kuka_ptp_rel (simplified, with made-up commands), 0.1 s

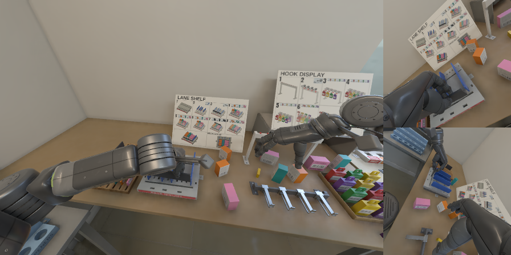R joints 110 105 -81 122 116 -80 -24, 295 -399 210, 0 0 -100, 71 71 0, 96, tips 15 -12 123, 21 106 124, 4 106 125, -13 107 122, -28 104 102. L joints 83 10 -73 116 51 -97 70, 389 -86 145, 0 0 -100, -91 42 0, 0, tips 12 -38 124, 24 -52 125, 4 -53 126, -10 -43 56, -22 -42 51. Torso joints 270. Base. Head -18 31. Camera 105 -37 529, 79 -26 -56, -31 -95 1

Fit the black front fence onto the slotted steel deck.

R: PTP_REL {A1 -0.02, A2 0.20, A3 -0.12, A4 -0.22, A5 0.11, A6 0.00, A7 -0.43}
L: PTP_REL {A1 0.19, A2 -0.38, A3 -0.12, A4 -0.29, A5 0.00, A6 -0.23, A7 0.01}
SET_base({forward 0.2, left 0.5, turn_left -0.06})
